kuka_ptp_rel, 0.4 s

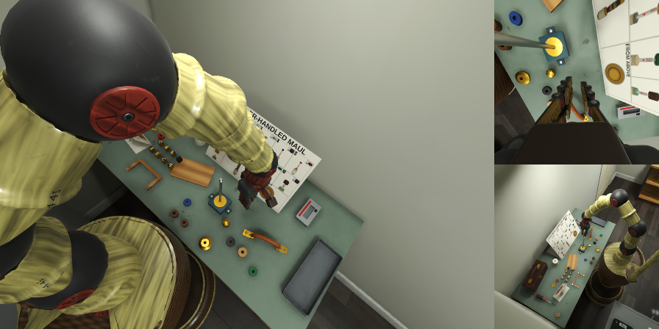R joints 45 5 41 106 -1 28 -94, 344 -311 134, -1 0 -100, 76 -65 0, 18. Torso joints 238. Base. Camera 54 -276 886, 50 0 -87, 20 -97 12

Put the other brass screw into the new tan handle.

PTP_REL {A1 -11.70, A2 -0.93, A3 -2.06, A4 -0.83, A5 -0.01, A6 3.41, A7 20.52}
